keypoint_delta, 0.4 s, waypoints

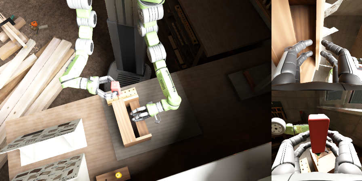R -133 1048 444, 98 16 -12, -12 -1 -99, 35, tips 18 -22 144, 18 29 147, -18 29 147, -18 -22 144. L -36 1234 339, -93 24 -30, -23 -97 -7, 23, tips 19 19 147, 18 -20 146, -18 -19 146, -18 19 147. Base. Camera 2208, -2 92 38, 100 2 0

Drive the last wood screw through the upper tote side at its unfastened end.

R500504501499500486502502514t500537480i499445465m499445466r499548468 L500500500498496499500504500t500500500i500500500m500500500r500500500 B499500500
